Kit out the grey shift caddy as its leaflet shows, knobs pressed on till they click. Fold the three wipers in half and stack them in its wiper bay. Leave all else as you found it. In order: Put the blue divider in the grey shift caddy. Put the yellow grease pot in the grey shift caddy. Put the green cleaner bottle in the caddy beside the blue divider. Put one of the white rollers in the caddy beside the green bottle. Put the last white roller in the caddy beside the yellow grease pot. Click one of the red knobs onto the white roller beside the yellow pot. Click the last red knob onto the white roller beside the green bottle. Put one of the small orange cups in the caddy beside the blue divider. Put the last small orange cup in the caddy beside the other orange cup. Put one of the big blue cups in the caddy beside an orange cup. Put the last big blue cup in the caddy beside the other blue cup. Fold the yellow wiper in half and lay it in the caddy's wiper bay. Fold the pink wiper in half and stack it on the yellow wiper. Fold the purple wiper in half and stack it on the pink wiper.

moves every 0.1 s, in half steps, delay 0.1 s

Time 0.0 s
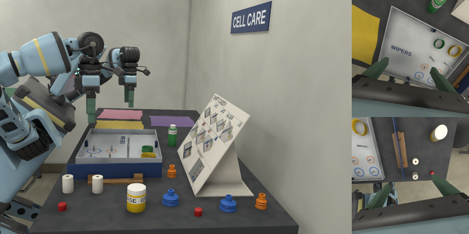C513 R441559486501600500529500404110e373534460 L452569601501600500530500405110e407544657

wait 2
R500502500 L500502500
Re498494496 Le500496504
Re498488495 Le500490504
Re499484492 Le501488506
Re499484492 Le501488506
Re498482490 L500502500e499486507
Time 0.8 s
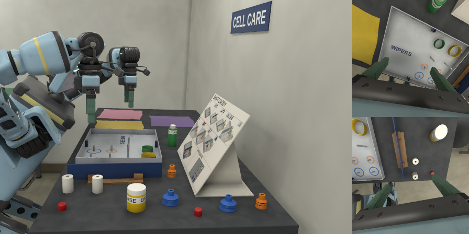C513 R441559486501600500529500404110e373531459 L452569601501600500530500405110e407542657

Re499482487 Le499484507
Re499478487 L500502500e500482509
Re497476488 Le500480509
R501502502e499474487 Le500478509
Re499474487 Le500478509
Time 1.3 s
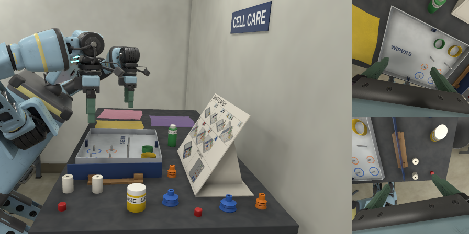C513 R441559486501600500529500404110e372526456 L452569601501600500530500405110e407538659

Re499474487 Le500478509
Re499474487 Le501478506
R500500500e499474487 Le501478506
Re500474489 Le501478506
Re501474488 Le501480506
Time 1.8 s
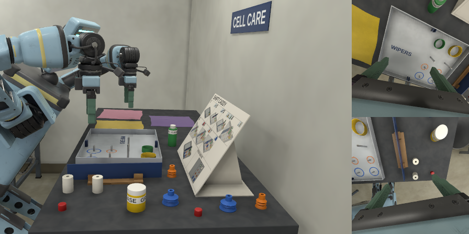C513 R441559486501600500529500404110e372518453 L452569601501600500530500404110e407531661

Re501474488 L498502501e501478506
Re501474488 Le501478506
Re502474490 Le500478504
R498498501e502474490 Le500478504
Re502472490 Le499476503
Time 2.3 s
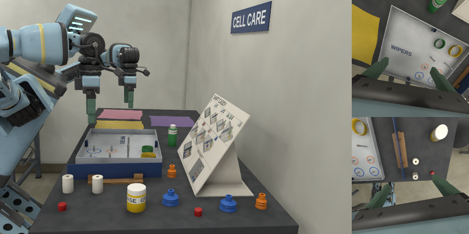C513 R441559486501600500529500404110e372511450 L452570601501600500530500405110e407526663

Re504472489 Le499476503
Re506472489 Le499476503
Re507472490 L501498502e499476503
Re506476493 Le498480501
Re504482494 Le498484501
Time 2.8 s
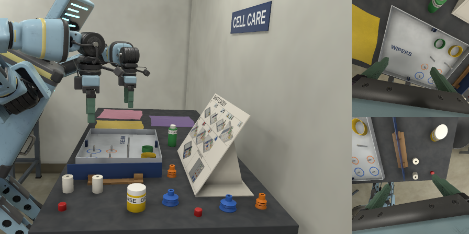C513 R441559486501600500529500404110e374503447 L452569601501600500530500405110e407519664

R500498500e502486495 Le499488498
Re503488497 Le499488498
R500498500 L497498499
Re499494498 L498496501e500494500
hold
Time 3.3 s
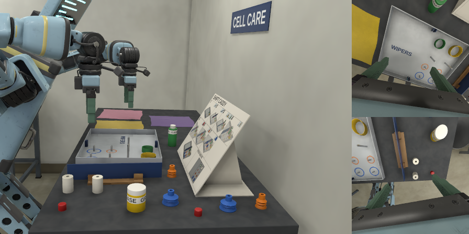C513 R441559486501600500529499404110e374500446 L452569601501600500530500404110e406516664

hold
hold
hold
hold
hold
R501504497502502499500e500512491
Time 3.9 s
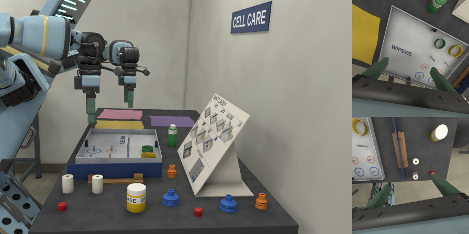C513 R441559486501600500529499404110e375499446 L452569601501600500530500404110e406515664

R501512493504506500500e503528483
R504520489505508502500e509542476
R507526490505508502500e515556474
R511532495505508502500e520566471
R513538501505508502500e529576472
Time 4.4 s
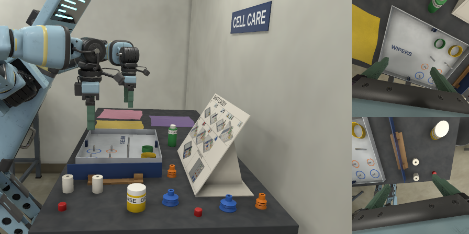C513 R442564484500600504523504403110e376508441 L452569601501600500530500404110e406515664

R516540506503508503500e540582476
R520542515503506503500e548582485
R526542524502506504500e556580493
R529538531499504503500e564574502
R530530537496500500500e565564509
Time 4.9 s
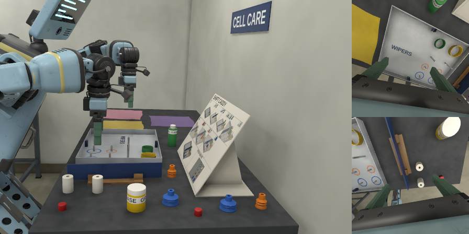C513 R447576488497600508516508402110e388530435 L452569601501600500530500404110e406515664

R529524540495500498500e566552515
R529516540494500496500e562544521 L500500500
R525510537494498496500e558536522
R521508532494498496500e549526522
R515504524494498496500e537512519
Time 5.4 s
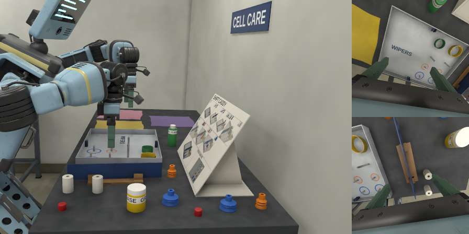C513 R455581498499600502517503402110e405544440 L452569601501600500530500404110e406515664

R509500516e524504514
R503500507
hold
hold
hold
R500502500 L498500505500502500500
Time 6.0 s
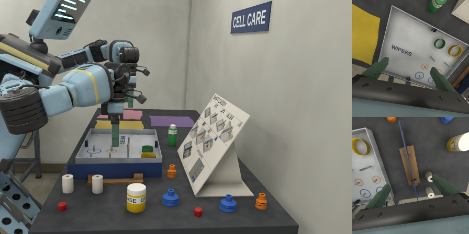C513 R457582501500600500518500402110e410546443 L452569601501600500530500404110e406515664

R500504500500500500490 L495500513500504500500
R502508499 L492498526500508500500
R502514499500500500478 L488498536500514500500
R502520499 L483498551500520500500
R500526500500500500461 L477498562501522502500
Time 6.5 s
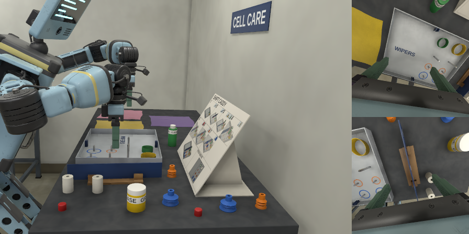C513 R457583501500600500518500402110e410546442 L450569606501600500523500403110e404515669

R501530502 L474498570501524502500
R503534501500500500460 L474498575500528500500e460504563
R502536499500500500463 L473496577500528500500e456504563
R502534499500502500470 L473496577500528500500e454506560
R502530499 L473498577499528503500
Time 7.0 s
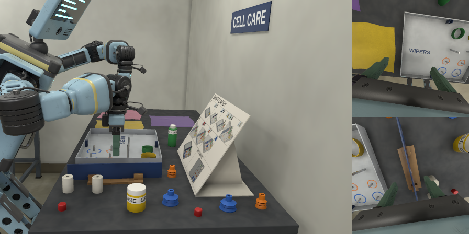C513 R457592501500600500518500402063e409547442 L444568626502600500499500400110e395517686

R502528499500500500495 L473498577499528503500
R500526500 L473496577500528500500
R500524500500500500496 L475496577500528500500
R500524500 L475498577500528500500
R501526502500500500497 L475498577500528500500e443510540
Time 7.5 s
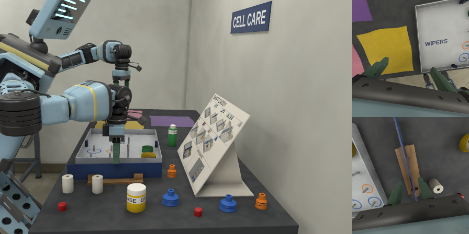C513 R458600500500600500517500402039e408548442 L436567647501600499472500404110e381521701

R501526502 L475496572500526500500e445508535
R500524500500500500497 L476496565501524502500e455508526
R500520500 L480498555501520502500e465510520
R500516500 L487500541502516499500e478532519
R500510500e500498500 L493498523502512499500e501564513
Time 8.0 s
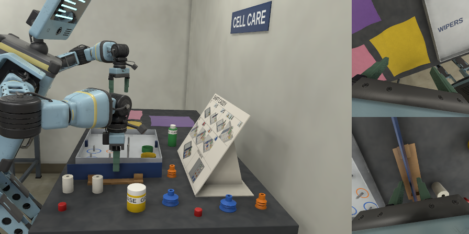C513 R457607501499600500517500402033e408549442 L430567666500600500450500413110e367525710

R500508500 L496502515500506500500e516588506
L499502512e515562500
L498500505e504526500
hold
hold
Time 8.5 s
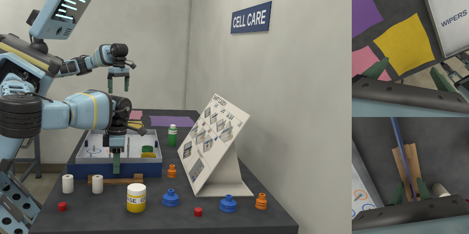C513 R458608501500600500517500402033e408549442 L429567671501600500446500416110e369540712

hold
hold
R501500497500500500492
hold
R501500497500500500492
hold
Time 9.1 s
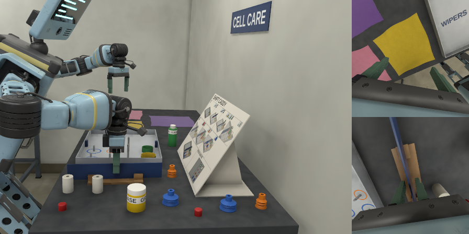C513 R458608500500600500517500402025e408549442 L429567671501600500446501416110e369540712

R500500500500500500492
hold
R500500500500500500495
hold
R500500500500500500497
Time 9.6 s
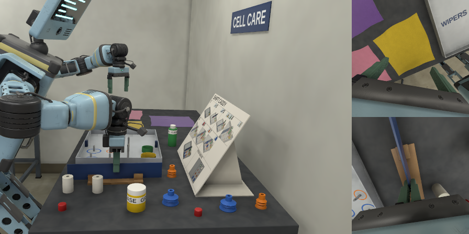C513 R458608500500600500517500402004e408549442 L429567671501600500446501416110e369540712

hold
hold
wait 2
R500494500
R500486500
R500474500
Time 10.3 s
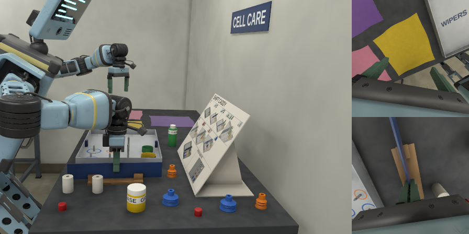C513 R458607500499600500517500402003e408549442 L429567671501600500446501416110e369540712

R500464500
R499456498
R500450500
R500438504
R499432512
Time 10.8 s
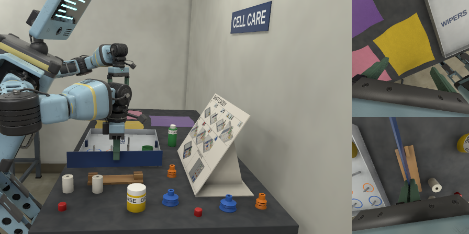C513 R458596500500600500517500402003e408547442 L429567671501600500446501416110e369540712

R496444537
R493464562
R491484578498502501500
R491496585
R492500586500502500500e564518557
